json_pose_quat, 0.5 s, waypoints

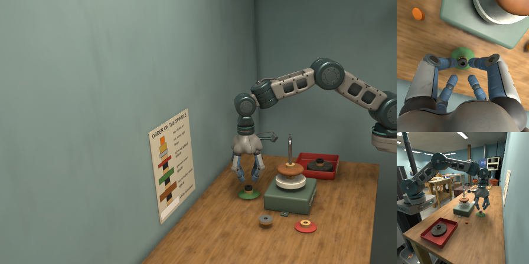R 668 165 84, 1 0 -100, 41 91 0, 42, tips 0 -30 158, 30 0 158, 0 31 158, -30 0 158. Base. Camera 217 1485 724, 41 -86 -32, -91 -41 -8
{"arm": {"position": [0.668, 0.165, 0.084], "rotation": [0.002, 0.210, 0.978, 0.001], "gripper": 0.042, "thumb": [0.000, -0.030, 0.158], "index": [0.030, 0.000, 0.158], "middle": [0.000, 0.031, 0.158], "ring": [-0.030, 0.000, 0.158]}, "base": [0.000, 0.000, 0.000]}

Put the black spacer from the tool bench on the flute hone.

{"arm": {"position": [0.668, 0.165, 0.043], "thumb": [0.000, -0.031, 0.157]}}
